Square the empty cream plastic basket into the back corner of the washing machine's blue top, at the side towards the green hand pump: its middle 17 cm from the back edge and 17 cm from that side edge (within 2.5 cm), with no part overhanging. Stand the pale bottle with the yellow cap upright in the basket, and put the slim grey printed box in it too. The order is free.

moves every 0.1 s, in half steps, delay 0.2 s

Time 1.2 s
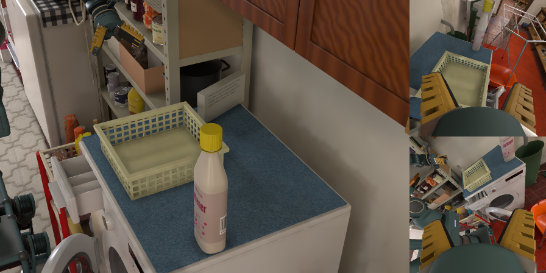C535 R340650472573550547530538413087e262578505 L448655570542554428417490444087e369568606

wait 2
Le499502512
Le497502520
Le497504522
Le497504522
Le499504522
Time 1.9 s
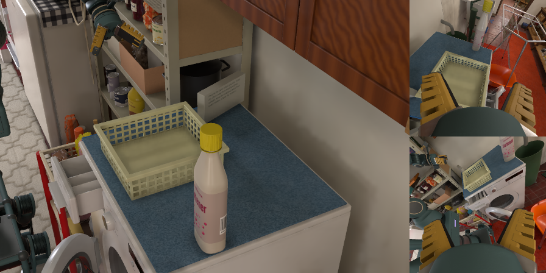C535 R340650472573550547530538413087e262578505 L448655570542554428417490444087e368568608

Le499504522
Le499504522
Le497506522
Le496506524
Le498506526
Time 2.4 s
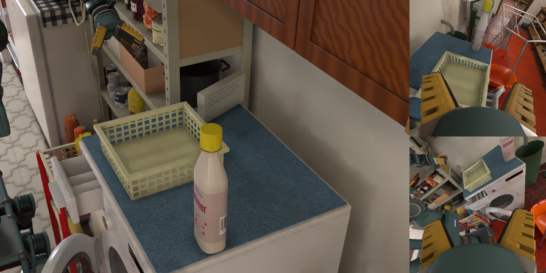C535 R340650472573550547530538413087e262578505 L448655570542554428417490444087e368569614

Le500506527
Le499508529
Le497510530
Le496512532
Le498512534
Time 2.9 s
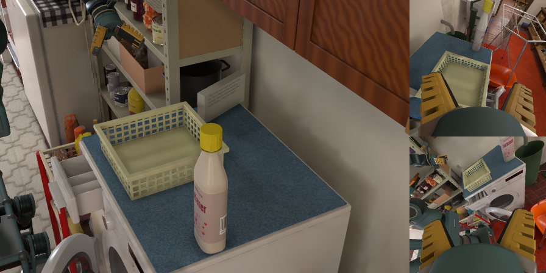C535 R340650472573550547530538413087e262578505 L448655570542554428417490444087e368571620

Le499514537
Le499516537
Le499518539
Le501518539
Le500520541
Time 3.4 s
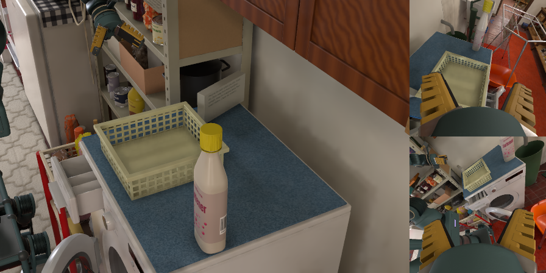C535 R340650472573550547530538413087e262579505 L448655570542554427417490444087e367575629

Le501522539
L505502503500496500477e502520533
L516508510501486502500e507516522
L528516519501476502500e512514519
L541520526503468503500e519524531
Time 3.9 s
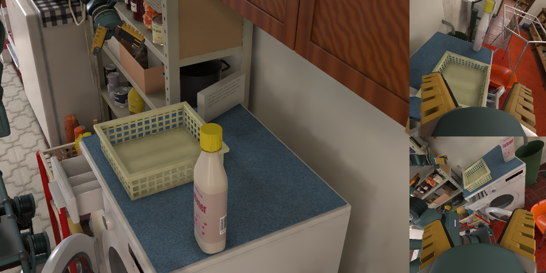C535 R339650472573550547530538413087e262579505 L449655570544554428419490443087e368580639

L546524532503464505500e526546556
L549524535503460505500e532576580
L547526534503460505500e538596588
L545528534503460505500e544594572
L547526534503460505500e544574546
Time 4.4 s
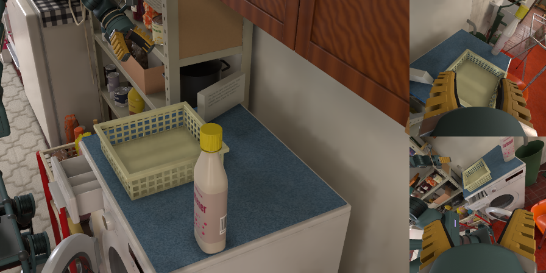C535 R339650472573550547530538413087e262579505 L460661578561558445440489421065e373590651

L548524532503460503500e543548519
L548526532505460505500e546536505
L549524535503460505500e545524494
L547524534503460505500e544518488
L547524534503460503500
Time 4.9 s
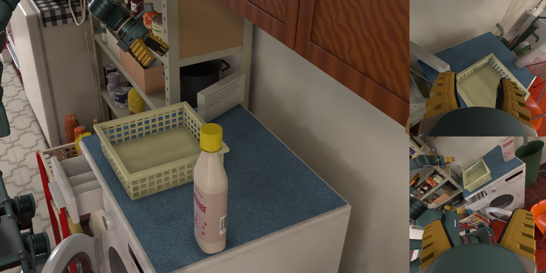C535 R339650472573550547530538413087e262579505 L472668586573562470471489405065e385607661

L546524532503462503500
L548526532503460505500
L548526532503460505500
L548524532505460505500
L545524534505460505500
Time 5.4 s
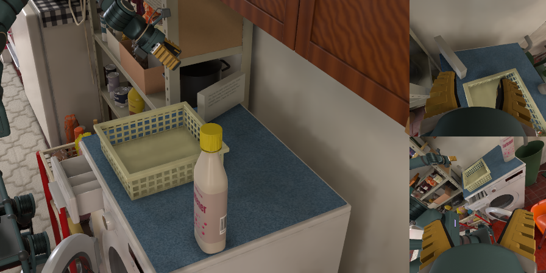C535 R339650472573550547530538413087e262579505 L485675595576565498506491401065e396611657

L545524534503460505500
L546526532503462505500
L548526532503462505500
L546526532503462503500
L545526534503460505500
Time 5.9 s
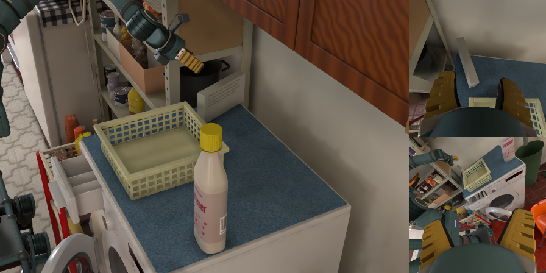C535 R339650472573550547530538413087e262579505 L497681603569568526540495408065e409616649

L546526532503460505500
L544522529503464505500
L537520525503470503500
L526514519501478502500
L516508512502486500500
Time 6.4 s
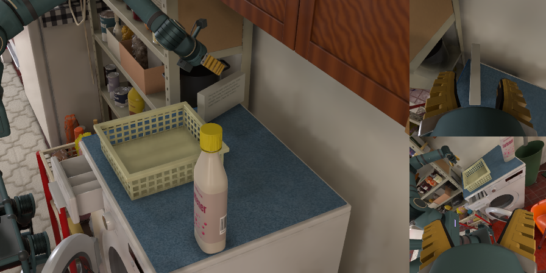C535 R340650472573550547530538413087e262579505 L508687611553570548568499427065e421626641

L507504506
hold
hold
L508526510493500504500
L516552520487500509500
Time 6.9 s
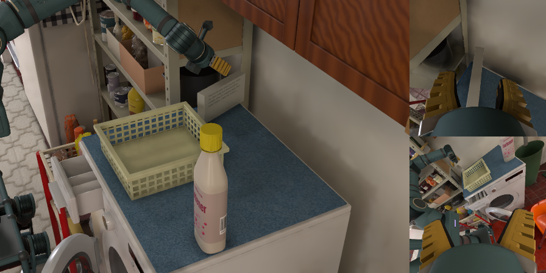C535 R340650472573550547530538413087e262579505 L511689613548569553574500433065e425630637

L522574528487500511500
L522574526492500508500
L518562521
L513544513
L508524508
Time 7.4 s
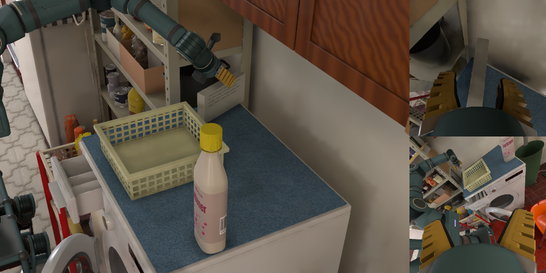C535 R340650472573550547530538413087e262579505 L516704619543577548574500433065e427640639

hold
L500500500
hold
L500500500500500500460
hold
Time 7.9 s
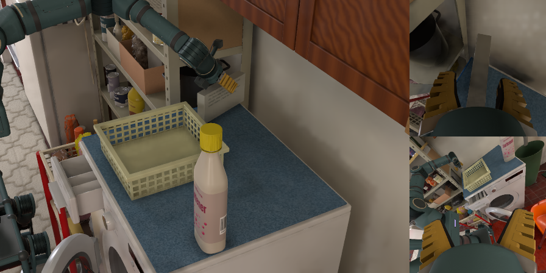C535 R339650472573550547530538413087e262579505 L517708620543576548574500433065e428644638

hold
hold
hold
hold
L500496500
L498476500500502500500
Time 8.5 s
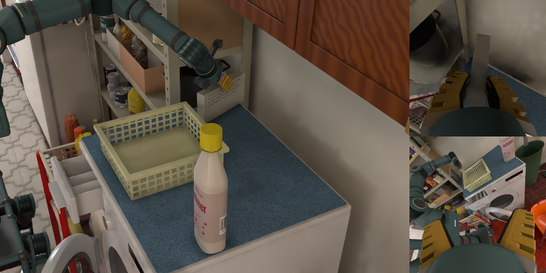C535 R339650472573550547530538413087e262579505 L517708620543576548574500433029e428644638

L497454495500506500500
L495436488500518500500
L490434481500530500500e475444519
L489430479500536500500
L487432476500538500500
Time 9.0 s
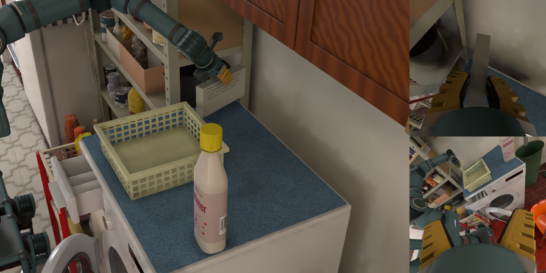C535 R340650472573550547530538413087e262579505 L517702619545577546572500431029e426639640

L488434474498538500500
L486438472500538500500
L485452470500538500500
L483466467500538500500
L482478463500538500500
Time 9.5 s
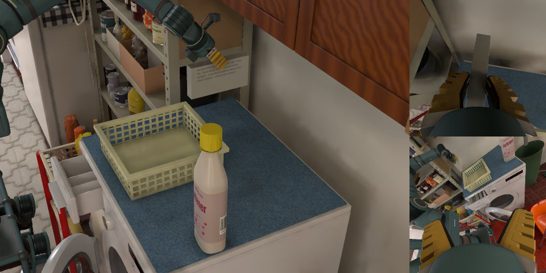C535 R340650472573550547530538413087e262578505 L514685613557577530546500411029e417626646

L479488460500538500500
L477496457500538500500
L478502456500540500500
L478504456500538500500
L476504455498538500500
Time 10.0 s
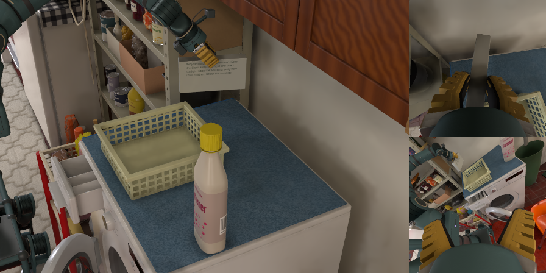C535 R340650472573550547530538413087e262578505 L508678603564576507511500401029e412622650

L476504455498538501500
L476506455500538502500
L477504457500538500500
L476504455500538500500
L478504456500538500500
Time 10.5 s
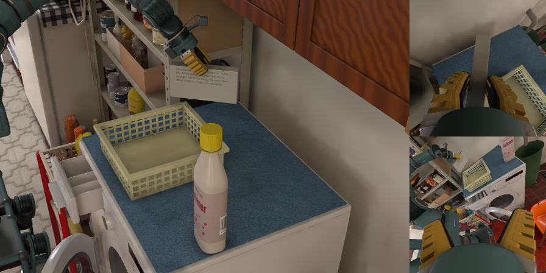C535 R339650472573550547530538413087e262578505 L502679591562577485477500403029e410624653

L476504453500538500500
L476506455500538500500
L475504457500538500500
L476504455500538500500
L476504455500538500500
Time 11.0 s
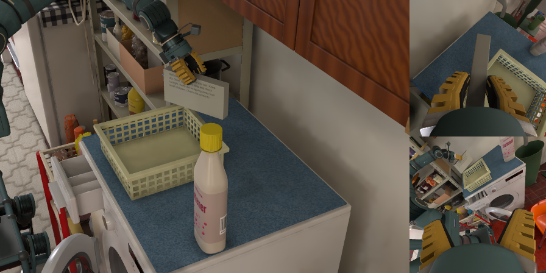C535 R340650472573550547530538413087e262578505 L496681580554577465445500416029e410628655

L478504456498538500500
L477504457498538500500
L480504462500532500500
L481502467500528500500
L487502476500520500500
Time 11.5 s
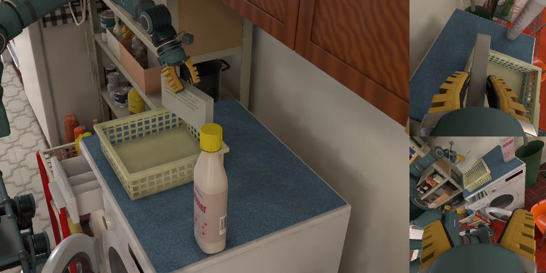C535 R340650472573550547530538413087e262578505 L490682569539576449421500439029e413637655

L492502484500514502500
L496500493
L499498498500504500500
hold
hold
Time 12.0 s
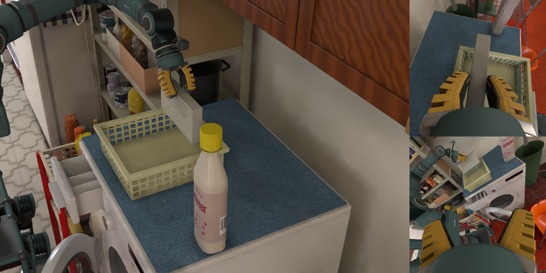C535 R340650472573550547530538413087e262578505 L487682563530577443412499453029e416642654

L498524500
L499550498502498499500
L501576496505500497500
L501584496505500495500
L500576498503500495500
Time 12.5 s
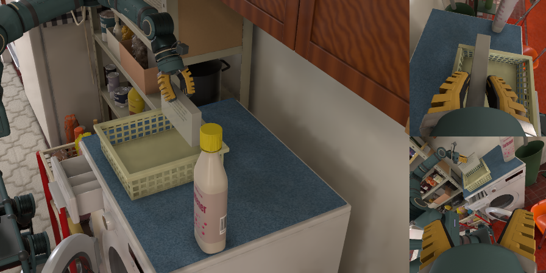C535 R339650472573550547530538413087e262578505 L487687563530577443411500454029e417644654

L498560500503500497500
L498544500
L498532500
L500516500
hold
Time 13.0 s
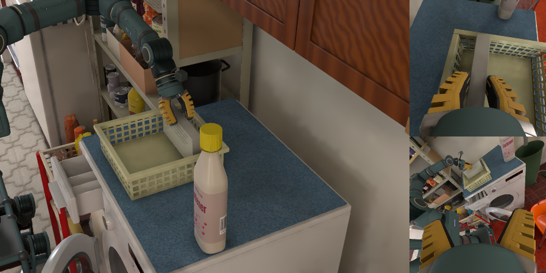C535 R340650472573550547530538413087e262578505 L487705562532578446411505454029e418651652

hold
L500500500500500500538
hold
hold
hold
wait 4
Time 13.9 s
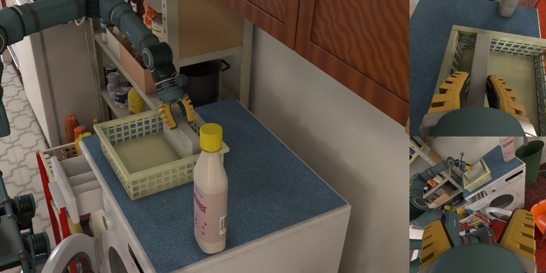C535 R340650472573550547530538413087e262578505 L487707562532577446411505454029e419652652

hold
hold
L500496502
L499474506
L496446507
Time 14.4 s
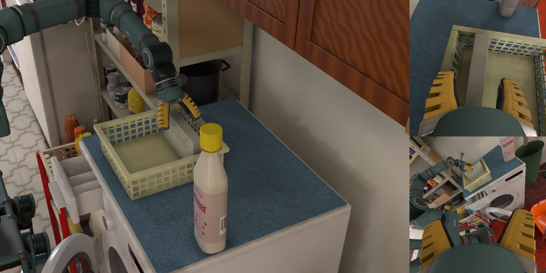C535 R340650472573550547530538413087e262578505 L487707562532577446411505454067e419652652

L494418501
L495406486498498500500
L503414455496496499500
L510428426493494496500
L513440404491494496500
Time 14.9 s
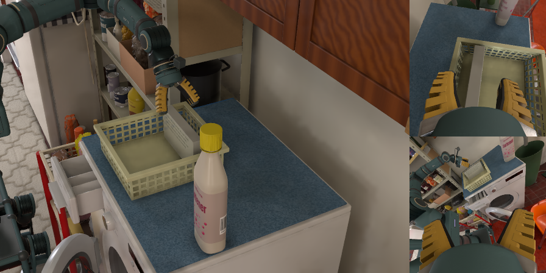C535 R339650472573550547530538413087e262578505 L486692562533577445412505454067e417644653

L513446402491494496500
L513448402491492496500
L515446403491492496500
L514446400491494496500
L513448404491494496500
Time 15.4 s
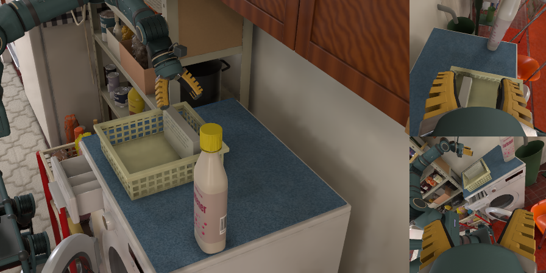C535 R340650472573550547530538413087e262578505 L489676540538572442415504448067e425635639

L513444402491492496500
L513446404491492496500
L513448402491494496500
L513448402491494496500
L512450408491492496500
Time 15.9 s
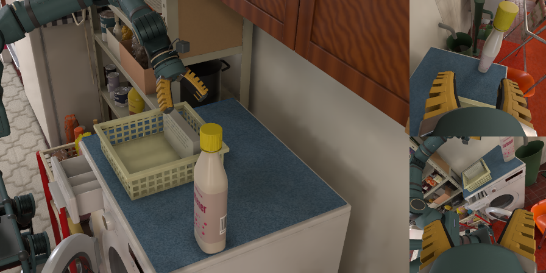C535 R339650472573550547530538412087e262578505 L492662514544566439418502443067e433630619

L512454418491494496500
L509466438495496497500
L506478458497496497500
L503488478
hold
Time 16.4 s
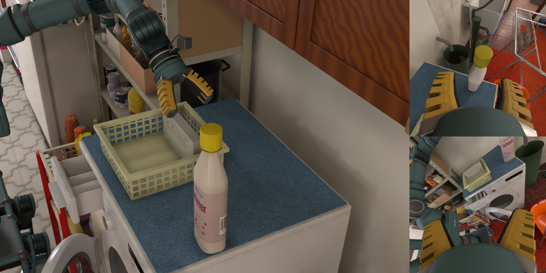C535 R339650472573550547530538413087e262578505 L495650492549560437421500439067e436629600

hold
hold
L515514481500500500513
L532530461
L544542445
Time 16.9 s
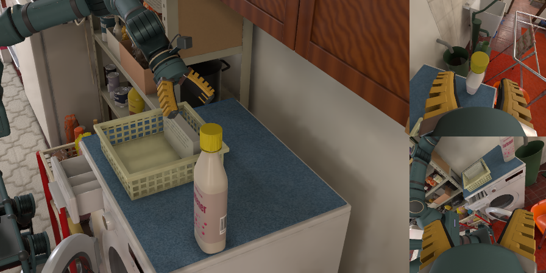C535 R339650472573550547530538413087e262578505 L496649489550559437422500438067e436628597

L544542445
L536534455
L526526467
L514514483
L506506493
